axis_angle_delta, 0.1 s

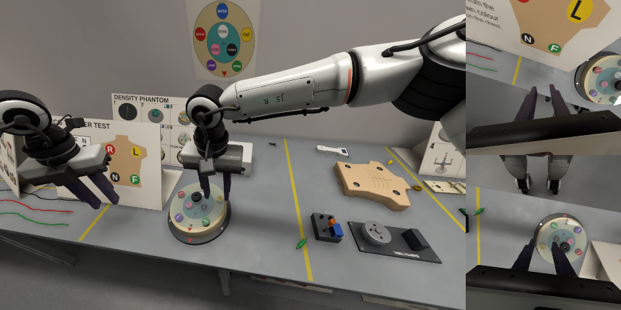R 411 45 139, 0 1 -100, 12 99 1, 44. L 390 348 138, 0 0 -100, 32 -95 0, 33. Base. Head 0 41. Camera 154 0 512, 75 0 -66, 0 -100 0

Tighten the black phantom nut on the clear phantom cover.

right position: -1.6 -5.3 0.4; rotation: -0.30 0.30 -0.90 1.7
left position: 0.0 0.0 0.0; rotation: 0.98 -0.21 -0.04 0.1
base: 0.0 0.0 0.0
head: -0.1 0.1
